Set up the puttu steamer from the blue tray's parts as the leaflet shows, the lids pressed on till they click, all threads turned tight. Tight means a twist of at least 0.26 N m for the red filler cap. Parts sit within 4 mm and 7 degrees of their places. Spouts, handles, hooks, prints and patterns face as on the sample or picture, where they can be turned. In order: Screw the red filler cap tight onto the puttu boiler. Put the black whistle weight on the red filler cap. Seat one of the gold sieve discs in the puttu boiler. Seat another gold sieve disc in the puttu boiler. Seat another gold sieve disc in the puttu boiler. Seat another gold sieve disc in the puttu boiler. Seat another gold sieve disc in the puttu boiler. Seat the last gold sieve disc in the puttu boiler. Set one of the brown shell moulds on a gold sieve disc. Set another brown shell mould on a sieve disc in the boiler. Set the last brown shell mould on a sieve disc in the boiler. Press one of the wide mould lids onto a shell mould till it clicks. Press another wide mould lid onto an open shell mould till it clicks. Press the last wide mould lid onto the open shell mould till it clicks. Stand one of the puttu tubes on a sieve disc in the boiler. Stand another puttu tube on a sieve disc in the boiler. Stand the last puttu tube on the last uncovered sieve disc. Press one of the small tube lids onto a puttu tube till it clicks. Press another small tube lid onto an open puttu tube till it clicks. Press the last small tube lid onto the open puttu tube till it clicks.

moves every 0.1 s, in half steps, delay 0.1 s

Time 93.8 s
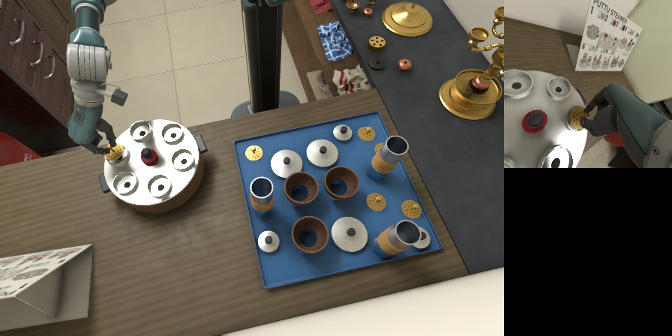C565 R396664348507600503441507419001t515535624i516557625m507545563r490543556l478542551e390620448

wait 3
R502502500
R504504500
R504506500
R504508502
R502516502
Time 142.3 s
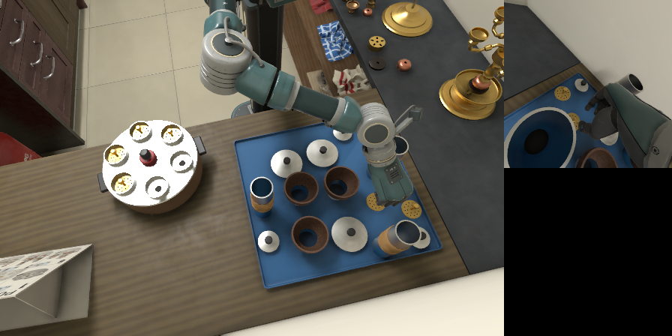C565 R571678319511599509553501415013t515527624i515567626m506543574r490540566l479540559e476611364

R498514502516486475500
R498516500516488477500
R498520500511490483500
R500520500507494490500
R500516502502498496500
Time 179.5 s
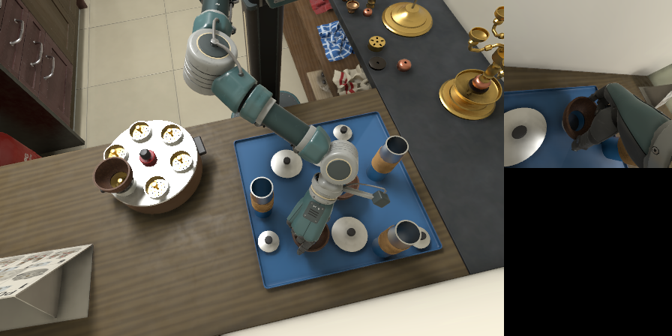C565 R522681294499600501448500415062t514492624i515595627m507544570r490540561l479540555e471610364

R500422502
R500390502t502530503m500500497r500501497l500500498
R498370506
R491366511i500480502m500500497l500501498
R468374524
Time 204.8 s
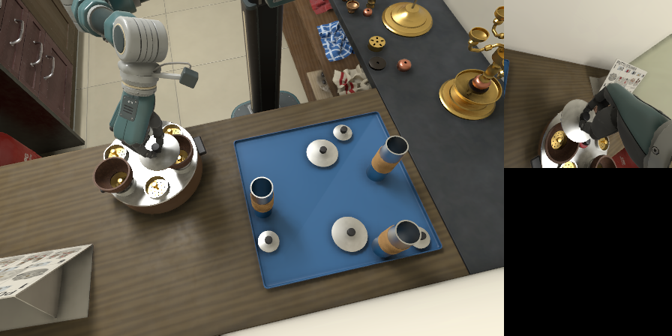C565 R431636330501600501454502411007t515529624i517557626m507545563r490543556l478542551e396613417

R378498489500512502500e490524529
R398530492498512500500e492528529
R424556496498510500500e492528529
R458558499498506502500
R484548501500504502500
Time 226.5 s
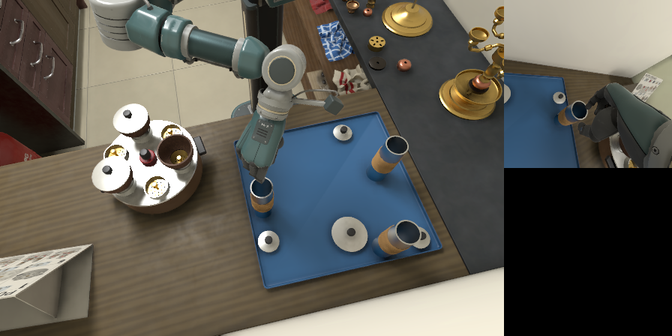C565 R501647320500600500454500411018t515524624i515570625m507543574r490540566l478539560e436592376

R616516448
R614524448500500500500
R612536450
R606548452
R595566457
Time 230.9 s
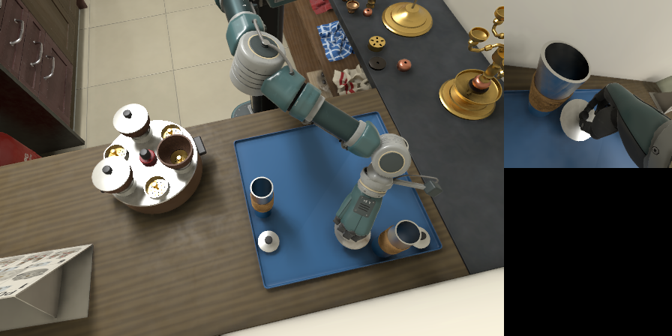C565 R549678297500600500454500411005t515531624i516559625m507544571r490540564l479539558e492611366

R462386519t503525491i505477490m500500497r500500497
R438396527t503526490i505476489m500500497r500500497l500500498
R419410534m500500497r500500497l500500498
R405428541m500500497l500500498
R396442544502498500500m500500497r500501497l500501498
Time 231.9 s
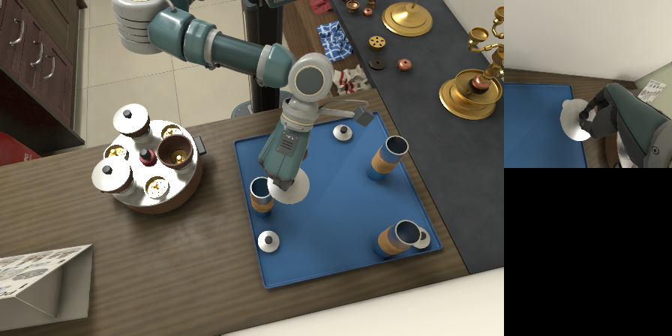C565 R502644317500600500455500411005t515532624i516559625m507545563r490541557l478541551e438591376

R384480550502498500500
R384480550r499501499
R386478550
R386478550
R386480550
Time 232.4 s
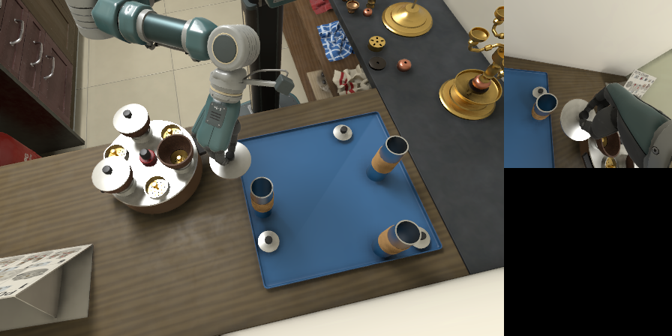C565 R471639330501600501456501410005t515532624i516559625m507545563r490543556l478541551e411599395

R384486550
R388496548
R401516543
R421536534500498500500
R452546523
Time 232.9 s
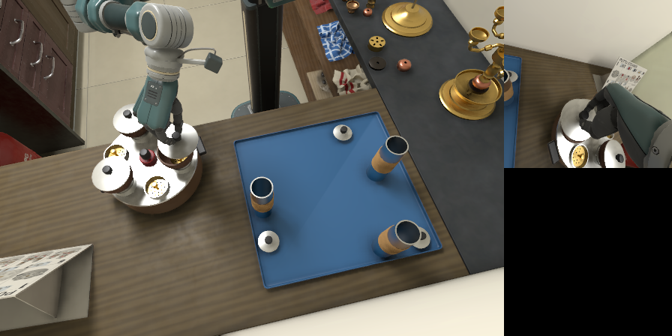C565 R444641341501600501456501410005t515532624i516559625m507545563r490543556l478541551e395615418

R479542510
R496526504
R500510502
hold
hold
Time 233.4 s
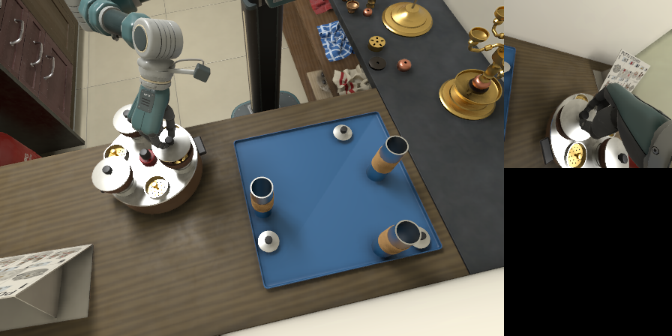C565 R441647342501600501456501410005t515532624i516559625m507545563r490543556l478541551e394617422

hold
R500502504498500498500
R500504504496500498500
R500508506494500496500
R500510506494500496500e497520518
R500512504
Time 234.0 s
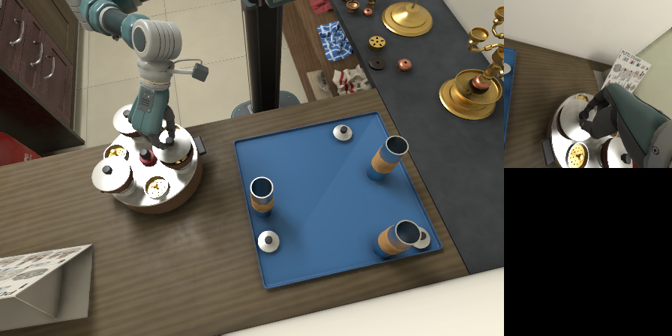C565 R440649343503600498456500410005t515532624i516559625m507545563r490543556l478541551e393619424

R502514502
R502516502
R502512502
R502510502
R502510502
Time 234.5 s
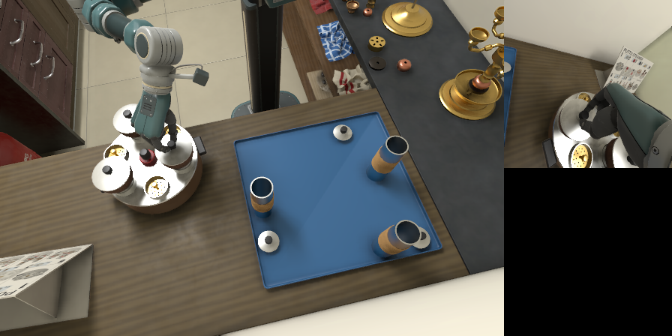C565 R440653342504600497456499410005t515532624i516559625m507545563r490543556l478541551e393621426

R502512504
R500518504
R500522504
R500526504t504525490i505477489
R500526504
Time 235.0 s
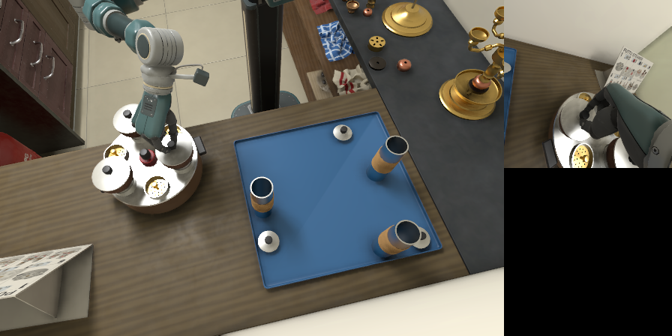C565 R440654343504600495457498410005t515532623i516559625m507545563r490543556l478541551e393621427

hold
hold
R500530502
R500536504
R500540504
R502542504
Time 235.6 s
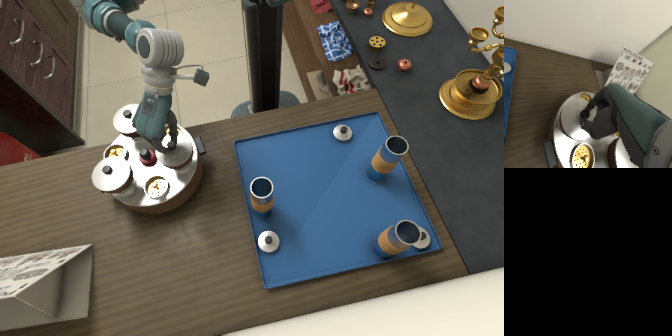C565 R440654343504600495457497410004t515533623i516560624m507545563r490543556l478541551e392621427

R500542504
hold
hold
R500530502
R500520502
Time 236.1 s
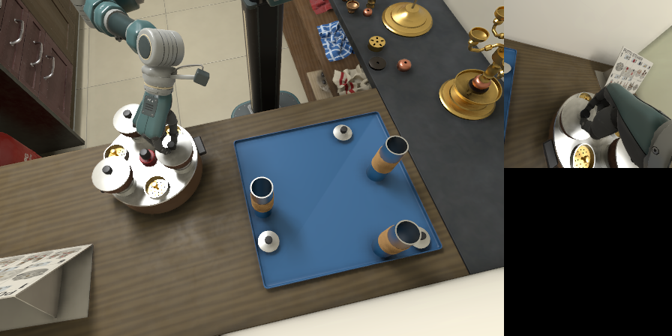C565 R440654343504600495457497410004t516534622i516561624m507545563r490543556l478541551e392621427

R502510502
R502502502
R500494500
R500488502
R502488502
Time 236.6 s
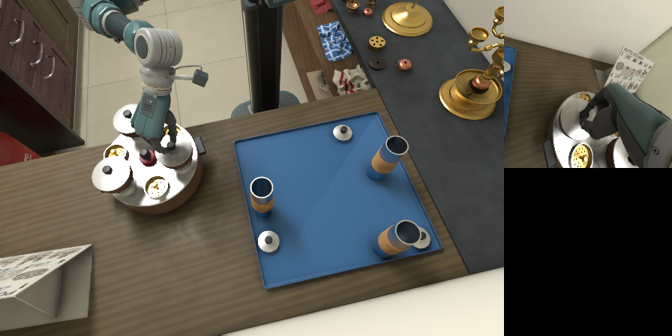C565 R440653342504600497456499410004t516533623i516560624m507545563r490543556l478541551e393621426

R504488502
hold
hold
hold
R500496504
R500492504
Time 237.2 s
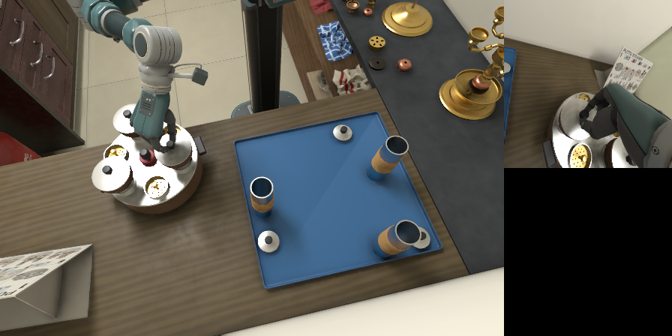C565 R440652342504600497456499410004t516533623i516560624m507545563r490543556l478541551e393620426

Rt502524490i505475489
hold
hold
hold
hold
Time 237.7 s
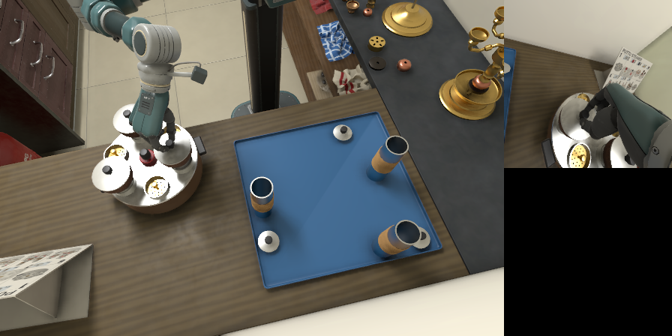C565 R440651342504600497456499410004t515533623i516560624m507545563r490543556l478541551e393620426

R502498502
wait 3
R504506502
R506514504
R504516504
R502510504
hold
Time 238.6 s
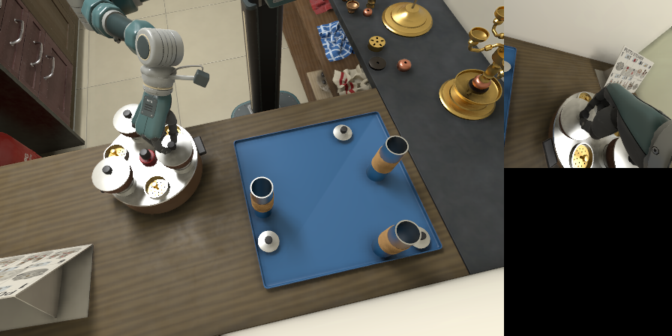C565 R440654342504600497456499410004t515533623i516560624m507545563r490543556l478541551e393620426

hold
Rt502519494i503481493
Rt501507498i501493498
R502504502t500499500i500501500
R502502502t500499500i500501500
R502500502t500499500i500502500
R502494502t500498500i500502500
R502482502t500494500i500506500m500500502r500499501l500499501e500508500
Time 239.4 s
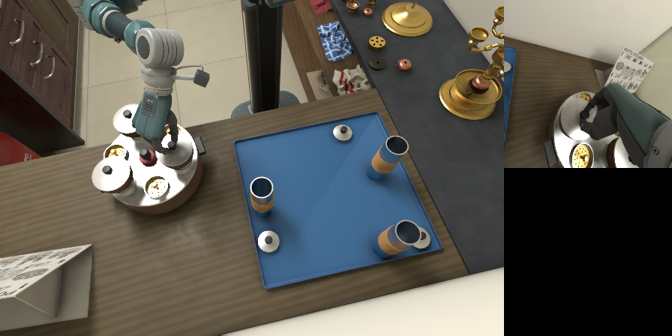C565 R440654343504600497456499410008t515530623i516562625m507545563r490543556l478541551e393620426

R506468500t500487500i500512500m500499506r501497503l501498503
R523448492500498500500t500484501i499517501r500498506l501498505
R546438479t500483501i499518501m499500506l500500504
R571446467502496502500i500512500m499500506r500500503l500500503
R587464460502496502500r500500502
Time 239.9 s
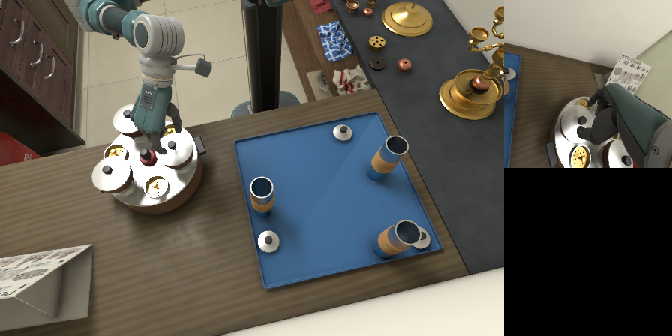C565 R447642339504600497457499410037t515511624i515583626m506544570r490540562l478540556e396613415

R595482457502496502500r500500502l501500502
R595492457502496502500t500499500m500500501r500500502
R595496457502494502500r500500502l500500502e560446426
R595496457r500500502e567446431
R595502457500496500500
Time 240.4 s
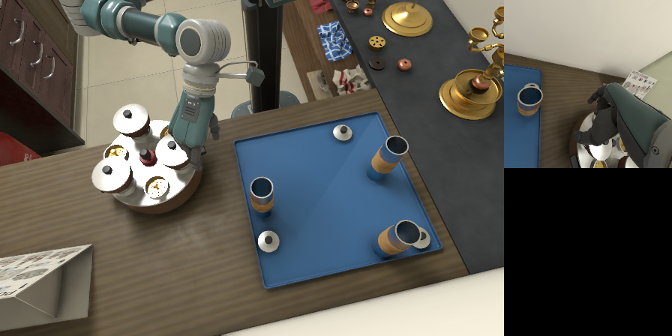C565 R469639328502600500461501408043t515507624i515587625m506544574r490540565l478540558e408600397

R593512459500494500500l501500501
R583530462500494502500
R568546469500496502500
R544550481
R521542493500498500500
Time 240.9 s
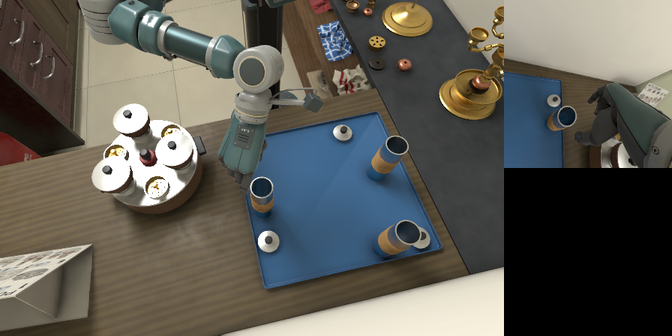C565 R491645317500600501465501406043t515507624i515587625m506544574r490540566l479539560e427593381

R506526500
hold
R502502502
hold
hold
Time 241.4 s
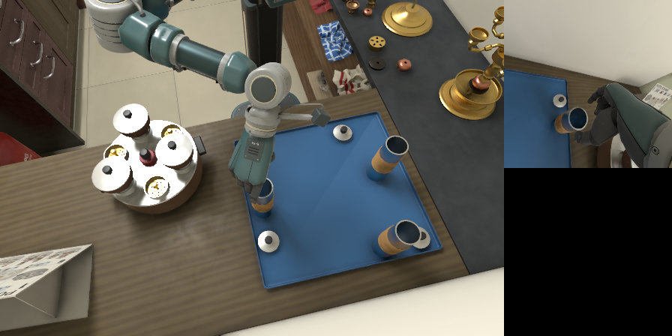C565 R494652316500600501466501406043t515507624i515587625m506544574r490540566l479539560e429595379

R502498504
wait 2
R502516502
R502534504
R502542504
R502538504
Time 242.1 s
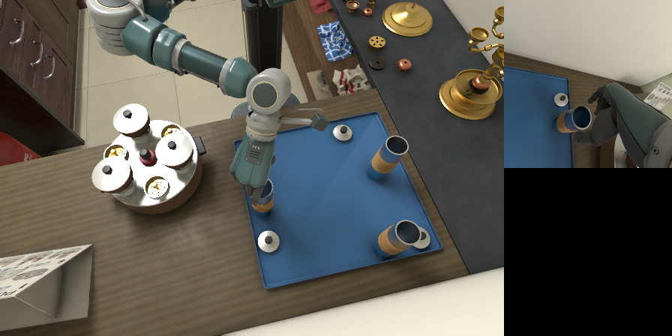C565 R494656316500600501466501406043t515507624i515587625m506544574r490540566l479539560e429596379

R502530502
R502524502
R502512502
R502504504
hold
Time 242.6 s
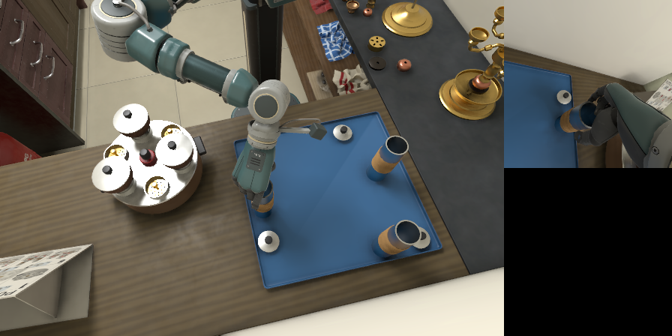C565 R494663316500600501466501406043t515507624i515587625m506544574r490540566l479539560e430599378

hold
R500500502t500502500i500496500
Rt500504500i500494500
R502502502t500504500i500494500
R502502502t500504500i500494500
R502500502t500504500i500495500
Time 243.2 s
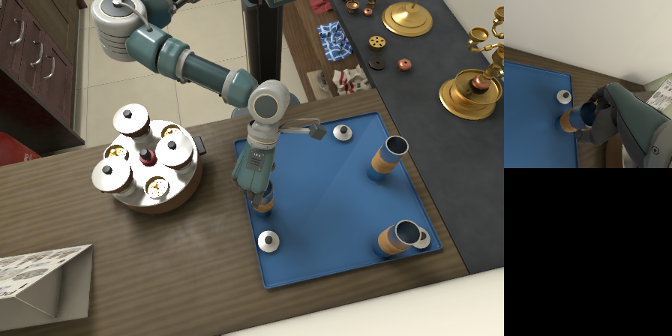C565 R494663316500600501466501406037t515510624i515581625m506544574r490540566l479539560e430599378

R502496502i500495500
Rt500503500i500501500
R502494504t500505500i500495500
R500492504t502517498i502482497m500500498r500500498l500500498
R500488502t502528494i503471493m500500497r500500497
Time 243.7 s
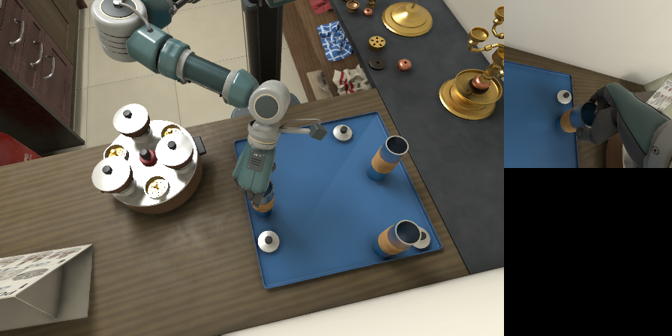C565 R494663316500600501466501406032t515514625i515578625m506544574r490540566l479539560e430599378

R502474502t503531492i504470491m500500497r500500497l501500497
R502456502t503533491i504468490m500500497r500500497e500482504
R500424504m500500497r500500497l501500498e499468508
R496398504t502532492m500500497r500500497l500500498
R479382510m500500497r500500497l500500498
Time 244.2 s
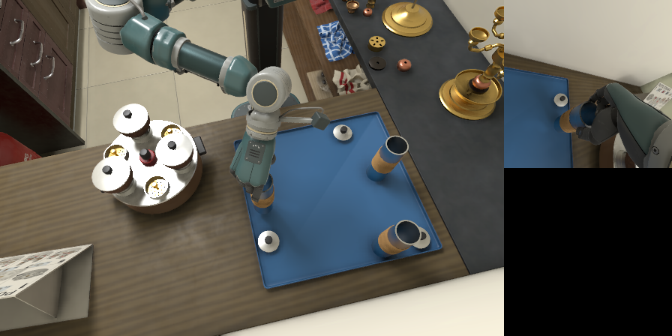C565 R494651316500600501466501406029t515515624i516576625m506544569r490540561l479540556e430595379

R459380517
R436390525500498500500t503532492m500500497r500501497l500501498
R418402530
R403418533500498502500m500500497l500501498
R395430536500498502500
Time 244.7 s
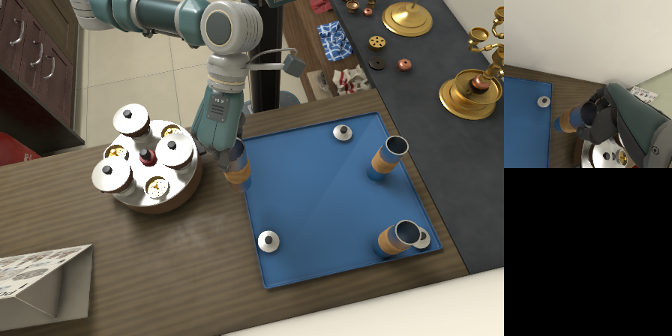C565 R478623321500600501467501406029t514515624i516576625m506544565r490541558l478541553e420590388

R391442540t504532492m500501498r500501499l500501498
R387448540500498500500
R383454539
R381460541502498500500r499502499
R381464541
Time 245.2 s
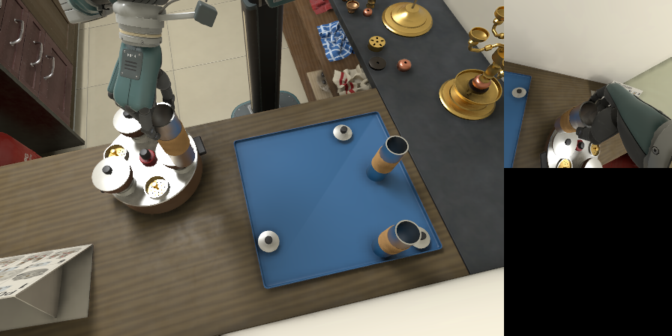C565 R448609331500600501468501405030t515515624i516576625m506545562r490542556l478542551e404599404

R381466541500498500500
R380472543
R378482543500498502500
R379500541
R385520540e487558539
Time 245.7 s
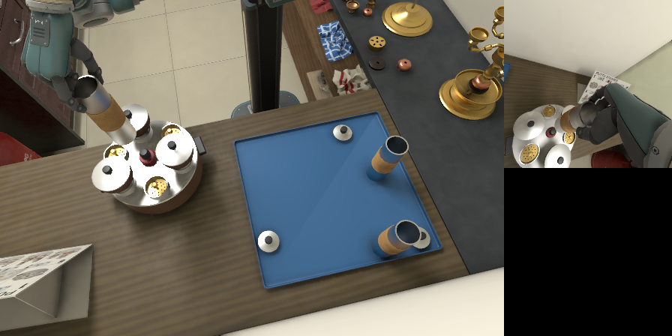C565 R415603341501600501470501404030t515515624i516576625m506545562r490543556l478542551e396611416

R403554535500498500500e486568549
R426586527e487570563
R457604517e489560571
R485600509e493546564
R502580504e499536544
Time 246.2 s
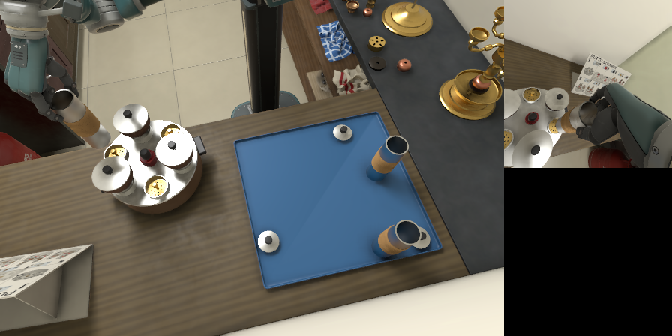C565 R395623348501600501471501404030t515515624i516576625m506545562r490543556l478542551e393627430

R504554500e502528524
R504528500e501514514
R502510500
R502500502
hold
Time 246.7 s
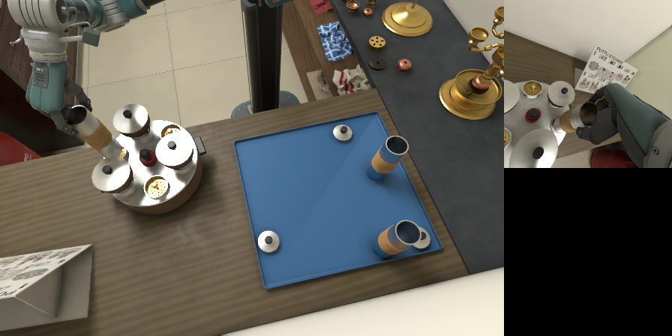C565 R395634348500600501471501404030t515515624i516576625m506545562r490543556l478542551e392633437

hold
R502498502
hold
hold
R504498502
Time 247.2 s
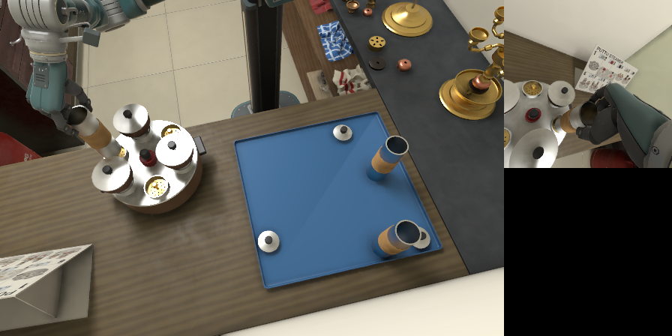C565 R395634348501600501471501404030t515515624i516576625m506545562r490543556l478542551e393633437

R504502500
R504504500
R504506500
R504510500
R504514500
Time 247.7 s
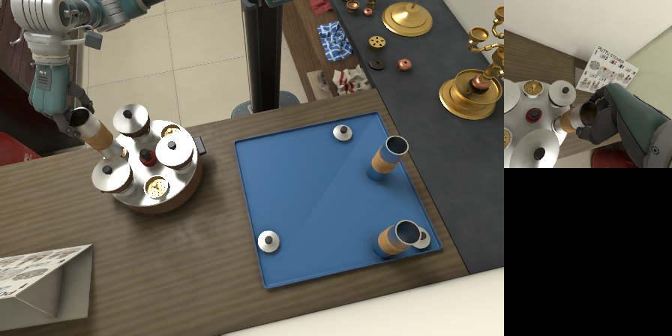C565 R395636348501600501471501404030t515515624i516576625m506545562r490543556l478542551e392633438

R504518502
R502520502
R502520502
R502516502e502510506
R502508502e502508500
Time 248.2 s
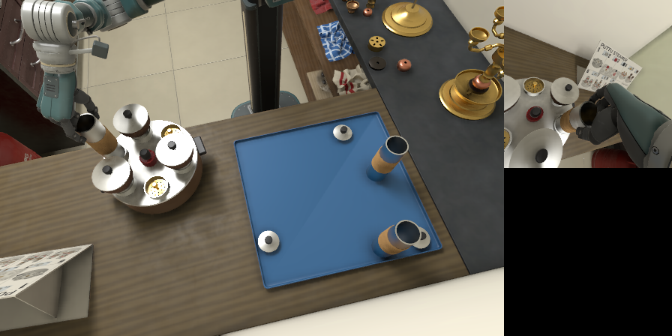C565 R396641348500600501471501404030t515515624i516576625m506545562r490543556l478542551e393635441

hold
hold
Rt503525495i502475494
Rt501509499i500491499
R502500500t500499500i500501500
Rt500499500
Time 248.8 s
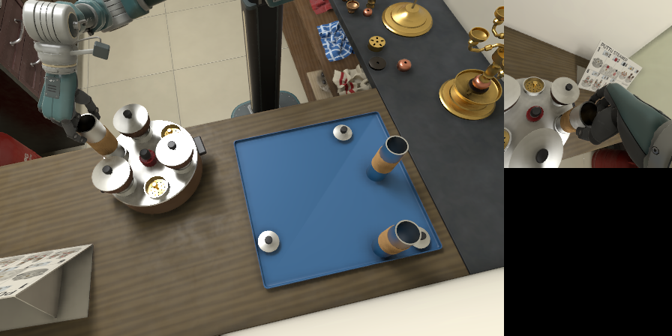C565 R396641348500600501471501404031t515515624i516576625m506545562r490543556l478542551e393636441

R502496502t500499500i500502500
R502492502t500499500i500502500
R502478502t500495500i500506500m500500502r500499501l500499501
R504464500t500492500i500509500m500499506r500499502
R520440497t500495500i500506500m500499508r500498506l500499504e498476468
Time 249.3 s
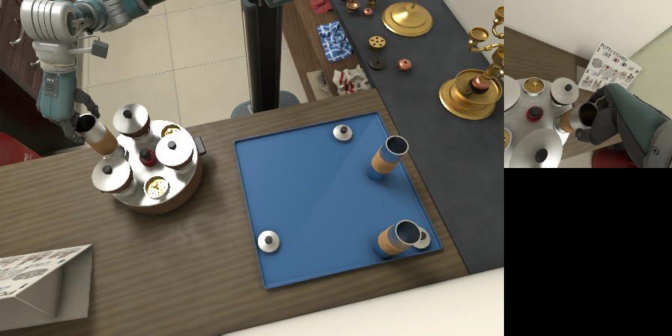C565 R396639348501600501471501404036t515511625i516580625m506545563r490543556l478541551e393635440

R545426491500498500500m500499507r500499504e499466456
R581438484t500501500m500500506r500499507l501499506e502460450
R612466478502496502500
R628490477r500499503l501499504
R630504478500496500500i499500500m500500501r500500502
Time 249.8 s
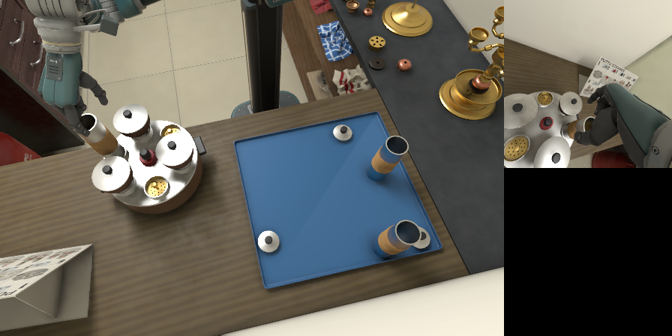C565 R411626344500600501473501404043t515507625i516586625m506544573r490541564l478540557e393626429

R630510480
R630510482500496498500
R629508485500496498500
R629508487498496500500
R631508490498496500500
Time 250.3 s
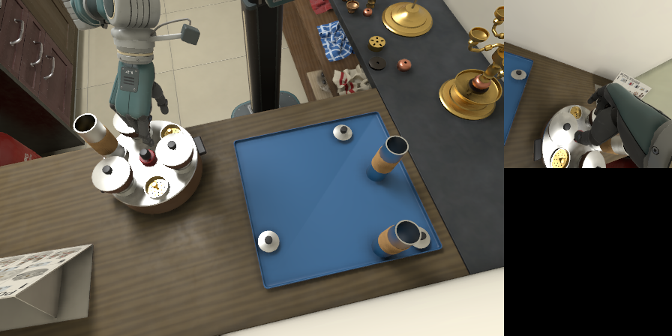C565 R445628338500600501476501403043t515507625i515586625m506544574r490540566l479539559e396612415

R631508490500496498500e549436429
R631508492500496498500
R629504495498496500500
R630508500500496500500
R630508500500496498500
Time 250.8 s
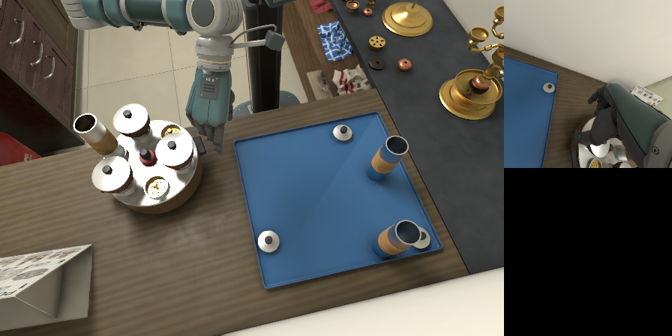C565 R483630335499600501480501402043t515507625i515586625m506544574r490540566l479539559e416592391

R630508502500496498500e593454439
R630508504500496500500
R630508506498496500500
R630510508498496498500
R630508510500496498500
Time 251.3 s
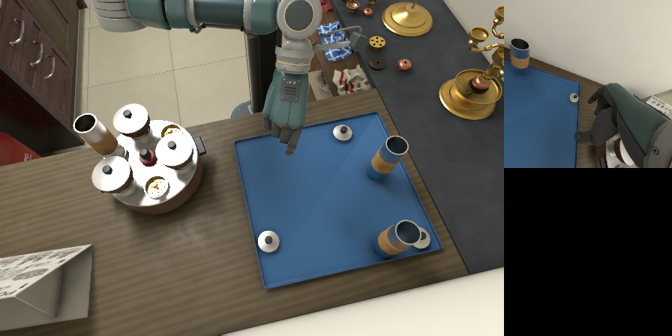C565 R518633335500600501483501401043t515507625i515586625m506544574r490540566l479539559e443583376

R629508512500496500500e616484470
R631508514498496500500e620488479
R629510518498496500500e619496487
R627516519500496498500e619506493
R623524521500496498500
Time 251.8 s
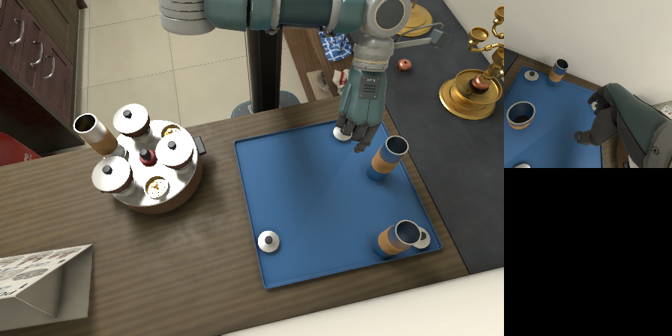C565 R552636338499600501486501401043t515507625i515586625m506544574r490540566l479539559e476580371

R605542518
R583556516498498500500
R551558512
R524546506
R506528502500498498500
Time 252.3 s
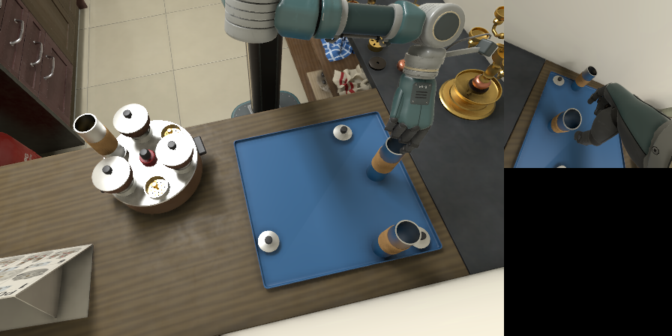C565 R574649341499600501488501401043t515507625i515586625m506544574r490540566l479539559e495587371

R502512502
hold
hold
hold
R500518504
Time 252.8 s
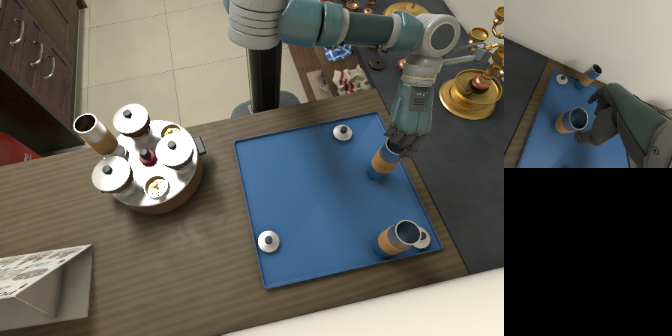C565 R575651341500600501489501401043t515507625i515586625m506544574r490540566l479539559e495588370

R500538504498500502500
R500546502
R502540502
R500532502
R500526504
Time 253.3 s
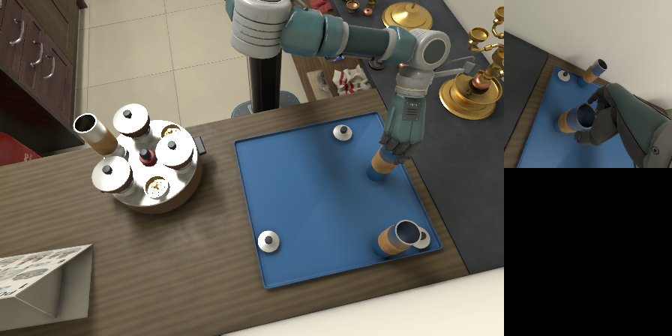C565 R574661341499600501489501401043t515507625i515586625m506544574r490540566l479539559e496592369

hold
R502504502
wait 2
R502500504t500502500i500498500
R502502504t500504500i500495500
hold
